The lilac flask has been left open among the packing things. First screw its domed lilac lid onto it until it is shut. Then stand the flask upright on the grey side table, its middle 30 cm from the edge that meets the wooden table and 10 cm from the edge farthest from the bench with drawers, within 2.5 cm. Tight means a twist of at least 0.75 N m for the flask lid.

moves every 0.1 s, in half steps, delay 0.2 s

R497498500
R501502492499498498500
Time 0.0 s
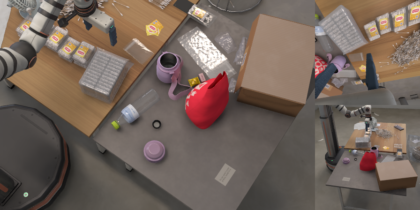C567 R445848470500600500418500558096e399815426

R510508480498496497500
R521518461495494496500
R529526443492492493500
R534526426491488492500
R539522415488486491500
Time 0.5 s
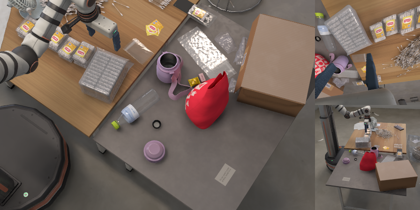C567 R448851464502600497416503555096e400816423

R541514409486484491500
R541506406484482489500
R539502405483480488500
R535500403483478488500
R533498402483478491500
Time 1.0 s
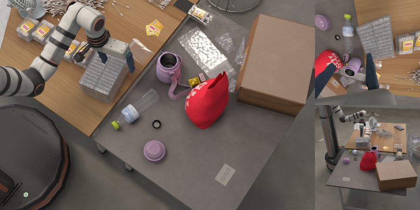C567 R460856440512598487410517540096e405823407

R533496402480476493500
R532496403478472491500
R532496403478470491500
R530498401475468494500
R530502401474464495500
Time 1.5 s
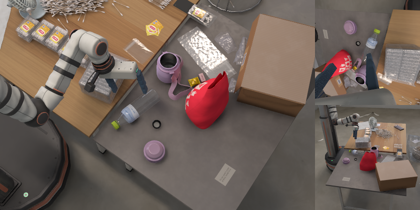C567 R470855412526593474405530513096e410825383

R530510404472458496500
R531522409470454497500
R528530418470452500500
R523534427468452501500
R520534440468450504500
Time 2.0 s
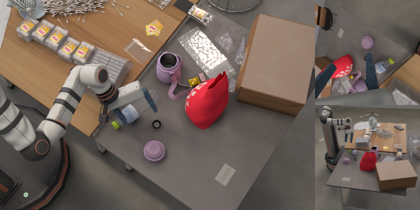C567 R479859386541584464410530467096e417811353

R518528451469450506500
R512522463473454508500
R508516474476458508500
R504510482480468507500
R502506489486478505500
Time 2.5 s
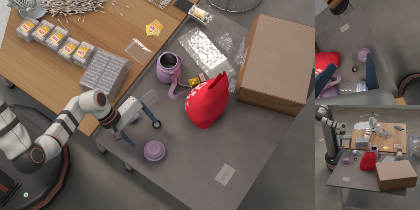C567 R484867372554576464436510424096e416801342

R502502496492488503500
hold
hold
R498500501
hold
hold
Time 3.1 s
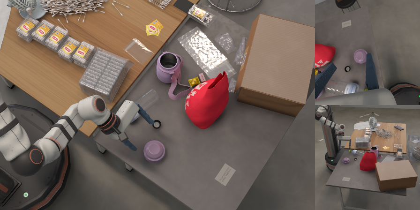C567 R485868369557575465447500415096e416799340

R497500502
hold
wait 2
R498504501e500506500
R498518501e500518500
R500534500e498536501
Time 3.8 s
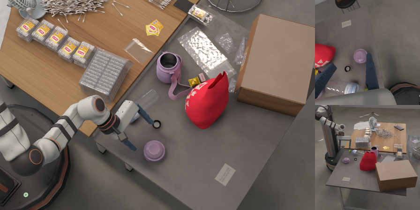C567 R484868369557575465447500415096e415799340

R501546502e491554504
R500548503e488558507
R498540501e497544502
R498536501e502536499
R498534501e505532496
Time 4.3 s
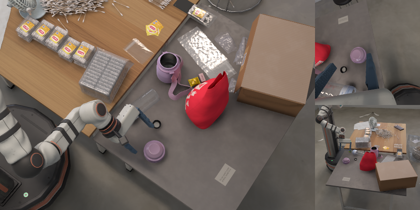C567 R484878369557575465447500415096e413811341

R498522501e517514492
Re515500493
hold
hold
hold
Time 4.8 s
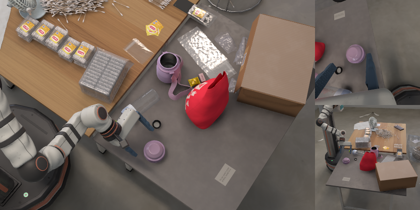C567 R484885369557574465447500415096e415816340

hold
R507514502
R515530503
R524546502499500498500
R529560498
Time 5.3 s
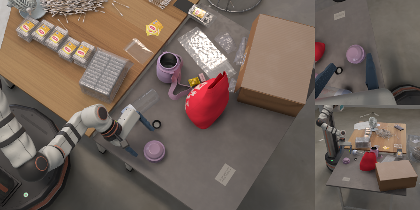C567 R485887369557575465447500415096e414819341

R528560497
R526550495
R524536495
R518524497
R510512500
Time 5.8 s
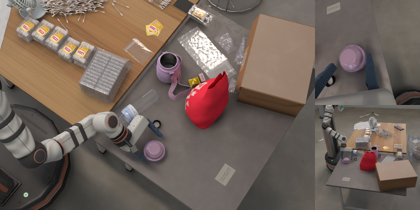C567 R492901369557574464447500415096e409834355

hold
hold
R500498500500498500470
R500498500
hold
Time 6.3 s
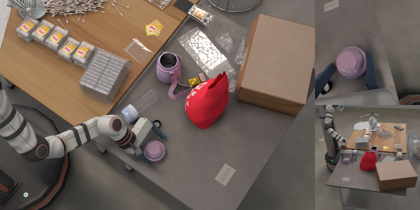C567 R495905368557574465447500415096e410835359

hold
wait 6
R500498500
hold
hold
hold
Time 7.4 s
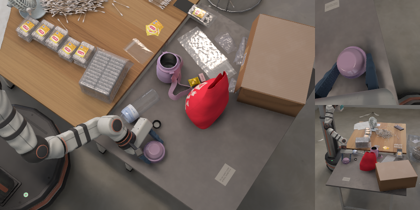C567 R495904368557574465448500415075e410835359

R499484506
R498466514
R499450526500498500500
R502438539500492500500
R503434560500484500500
R505436576500476500500
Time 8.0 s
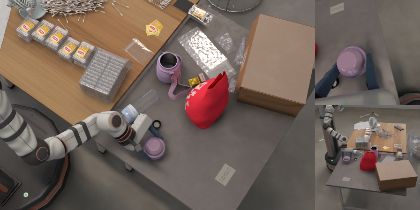C567 R495898371557574466448500414075e411833355

R507438585500470500500
R507440585500468500500
R509440584500466500500
R509438581500464500500
R508440580500464500500
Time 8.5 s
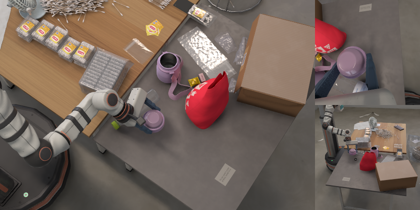C567 R497881391564574480470500405075e415830355

R507442575500466500500
R508442570502466499500
R508442567502464499500
R508444567501464502500
R507444565501464502500
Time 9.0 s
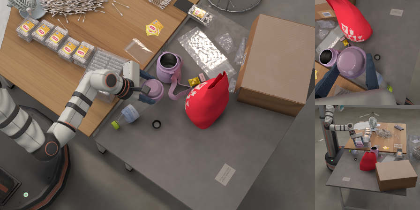C567 R499864412567574502503499400075e420829358

R506446564502466499500
R507446562502466499500
R506450558500468500500
R503456550500472500500
R502468536502480499500
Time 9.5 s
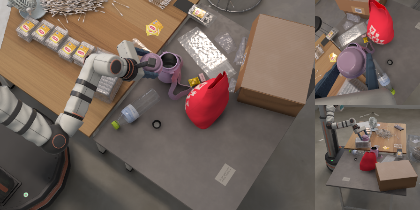C567 R501849429562574525537500407075e427826364

R500478523500488500500
R498488511500494500500
hold
hold
hold
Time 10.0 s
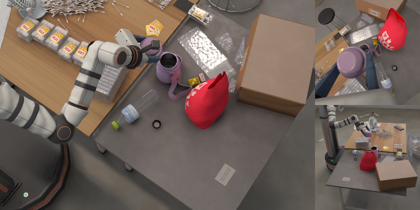C567 R502842438557574535552500415075e430825370

hold
R498502501
R498514501e502514496
R498530501e502530496
R498542501e500538497
R498548501e499540498
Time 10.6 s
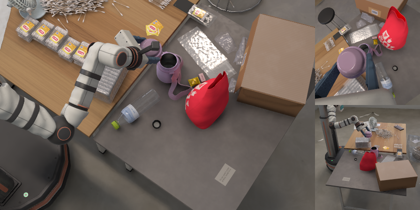C567 R502844438557574535552500415075e430827370

R498542501e500540497
R498538501500500500500e502538496
R498540501e500538497
R497538500e500536497
R497536500e502536496
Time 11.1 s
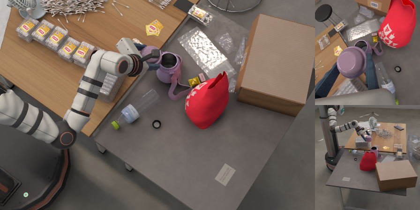C567 R502857438557574535552500415075e429838370

R498536501e503538498
R498530501e506536498
R498516501e506524498
hold
hold
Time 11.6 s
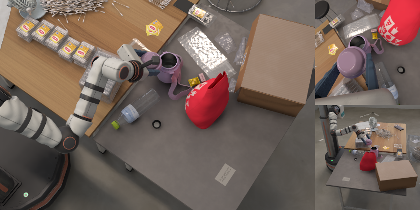C567 R502867438557574535552500415075e430849370

hold
hold
hold
R513506508500498500500
R529512518500496500500
R547518529500496500500
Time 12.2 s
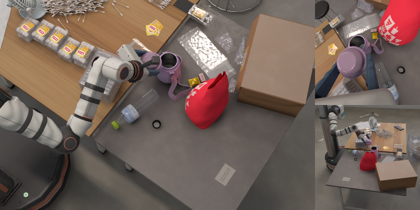C567 R502867438557574535552500415075e430850370

R558524536502494499500
R554526534502492499500
R541526527
R521524514
R505520504499500498500
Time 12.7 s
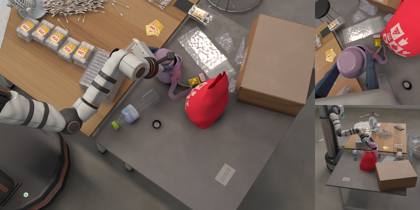C567 R515872446555575538556501417075e431852388

R499518498496506498500
R496526495493520500500
R487528490494552505500
R476516488495582504500
R467516490494596502500
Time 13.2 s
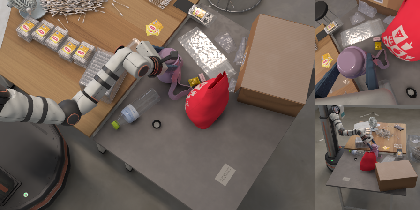C567 R518877447559574533551498414076e430852395

R465516494495598504500
R469516499496588505500
R472516503496578505500
R479508506498550504500
R487502502501518502513
